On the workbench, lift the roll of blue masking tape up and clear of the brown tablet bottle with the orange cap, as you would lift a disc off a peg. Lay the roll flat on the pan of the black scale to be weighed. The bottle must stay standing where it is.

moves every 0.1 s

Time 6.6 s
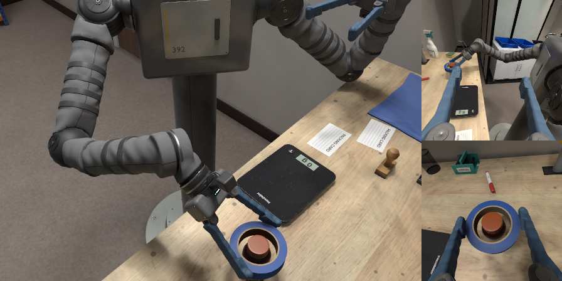C544 R525658336568560457447500415111e415656402 L569600448416519449448504586124e616667506

R505440514500498500500
R510447526500496500500
R516460541500495500500e503476488
R522473552500494500500e502480490
R525487560500493500500
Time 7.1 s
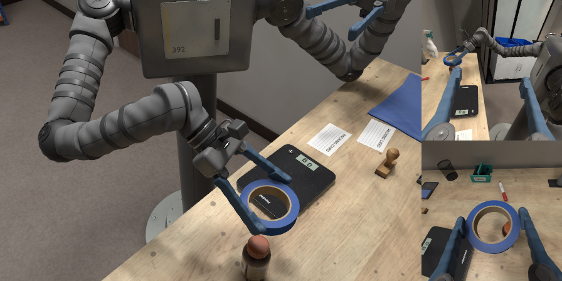C544 R531640350570560461451500413111e416644395 L569600448416519449448504586124e616667506

R526496564501492500500
R526505565501492500500
R525511564501492500500
R525519562500492500500e510506502
R524526560500492500500e509509503
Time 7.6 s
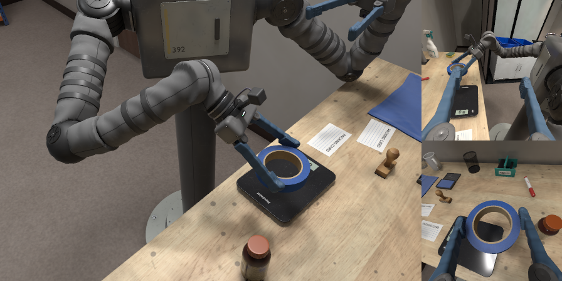C544 R541644375573560468461500408111e420645395 L569600448416519449448504586124e616667506

R522536554500492500500
R519544548501492500500
R514550537501494500500
R510549526501495500500
R505541515e495522514
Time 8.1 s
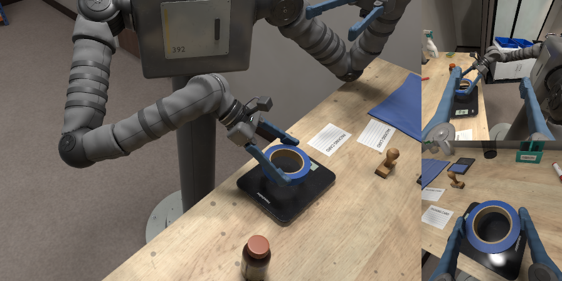C544 R548662392576560476469500405111e422654399 L569600448416519449448504586124e616667506

R502530507e493512508
R500517502e494504503
R500508501e497500501
hold
hold
hold
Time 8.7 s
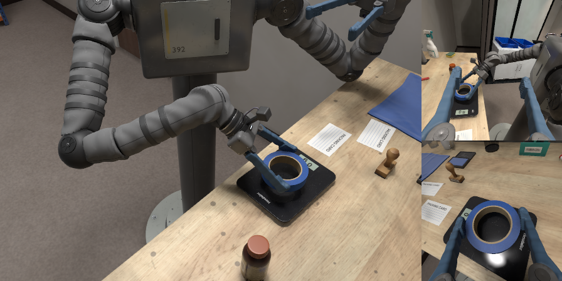C544 R548668393576560476470500405111e421657401 L569600448416519449448504586124e616667506

R500504500e498499500
R500509500e496498499
R500516500e493496498
R500520499e491494497
R500519499e492493497
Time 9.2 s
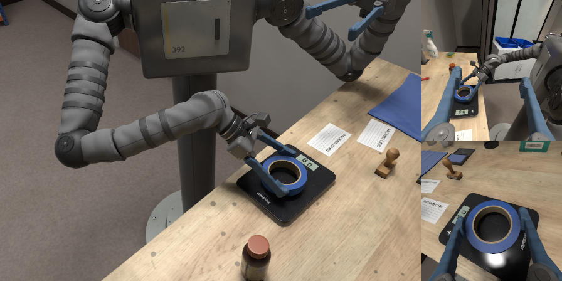C544 R548673393576561476470500405111e419656401 L569600448416519449448504586124e616667506

R500515500e494493497
Re496495497
R499504500
hold
hold
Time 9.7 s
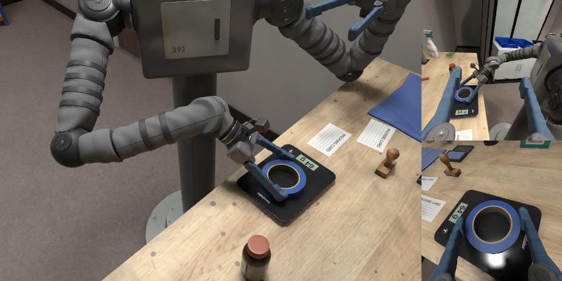C544 R548676393576560476470501405111e417654400 L569600448416519449448504586124e616667506

hold
R500501500499500500512
hold
hold
R500501500500500500500
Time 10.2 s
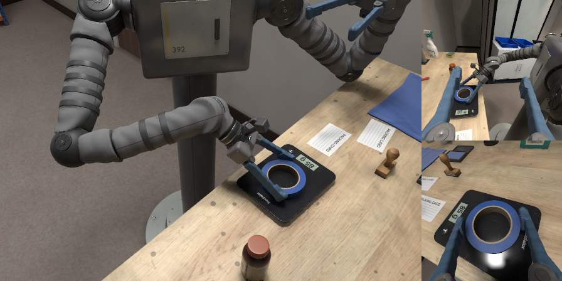C544 R548676393576560476470500405121e417654400 L569600448416519449448504586124e616667506

hold
hold
R500499500
R496496502
R491490503
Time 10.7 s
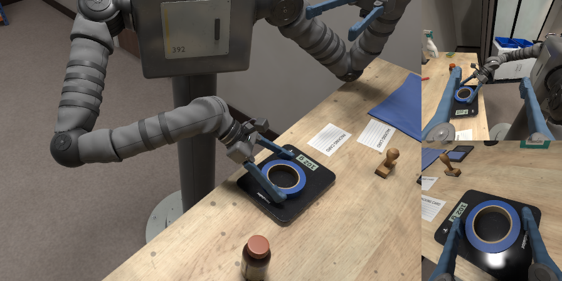C544 R548675393576560476470500405124e417654400 L569600448416519449448504586124e616667506

R482480506
R473470508
R465460511
R460454512
R460453513
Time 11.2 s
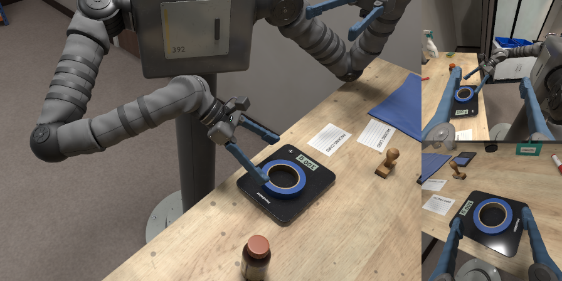C544 R535661397576560476470500405124e408648398 L569600448416519449448504586124e616667506

R463456512
R472466509
R481477506
R490488504
hold
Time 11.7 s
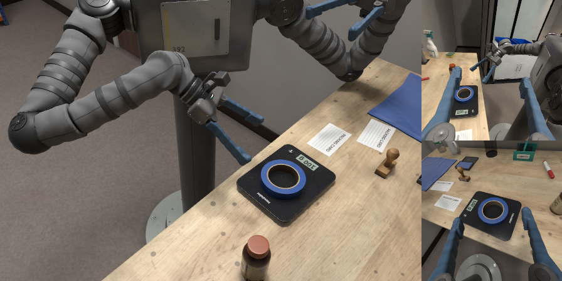C544 R526650400576560476470500405124e400639397 L569600448416519449448504586124e616667506

hold
R500499500
hold
hold
hold
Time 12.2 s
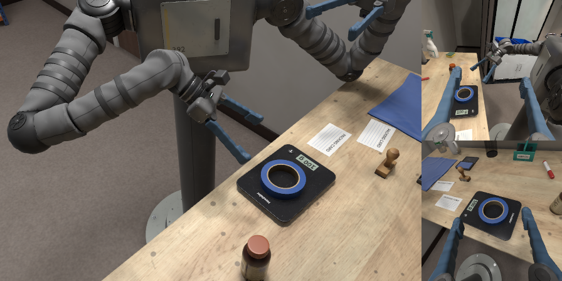C544 R526650400576560476470500405124e400639397 L569600448416519449448504586124e616667506

hold
hold
hold
hold
hold
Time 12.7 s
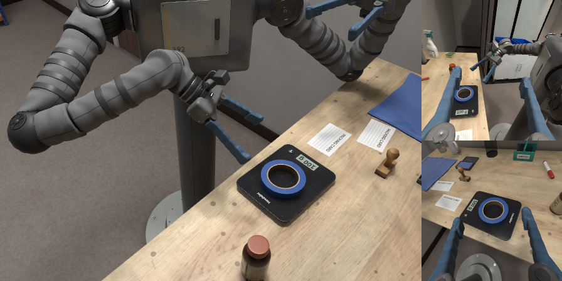C544 R526650400576560476470500405124e400639397 L569600448416519449448504586124e616667506

done
